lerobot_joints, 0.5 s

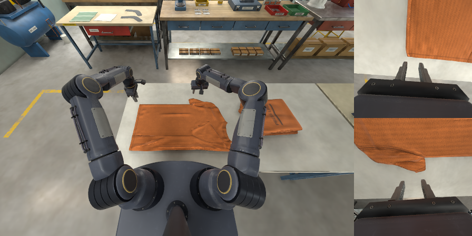R joints 12 70 38 57 -66 61 30, 689 -150 913, 25 1 -97, -6 100 -1, 44. L joints 14 59 11 58 -32 64 -84, 625 296 912, 0 -1 -100, -100 0 0, 30. Torso joints 579. Base. Head 0 58. Camera 44 1 1579, 53 0 -85, 0 -100 0
{"right_j1.pos": 11.6, "right_j2.pos": 69.6, "right_j3.pos": 37.7, "right_j4.pos": 56.7, "right_j5.pos": -66.5, "right_j6.pos": 60.7, "right_j7.pos": 29.5, "right_grip.pos": 40, "left_j1.pos": 13.9, "left_j2.pos": 58.9, "left_j3.pos": 10.9, "left_j4.pos": 57.7, "left_j5.pos": -32.2, "left_j6.pos": 64.5, "left_j7.pos": -84.1, "left_grip.pos": 28, "t1.pos": 579.5, "forward.pos": 0.0, "left.pos": 0.0, "turn_left.pos": 0.0, "pan.pos": 0.1, "tilt.pos": 58.0}

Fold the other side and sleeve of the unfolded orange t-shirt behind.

{"right_j1.pos": 18.0, "right_j2.pos": 68.6, "right_j3.pos": 42.1, "right_j4.pos": 58.5, "right_j5.pos": -66.2, "right_j6.pos": 63.1, "right_j7.pos": 6.2, "right_grip.pos": 40, "left_j1.pos": 13.4, "left_j2.pos": 59.5, "left_j3.pos": 10.7, "left_j4.pos": 56.9, "left_j5.pos": -32.6, "left_j6.pos": 64.6, "left_j7.pos": -84.2, "left_grip.pos": 30, "t1.pos": 579.2, "forward.pos": 0.1, "left.pos": 0.0, "turn_left.pos": 0.0, "pan.pos": 0.0, "tilt.pos": 57.9}
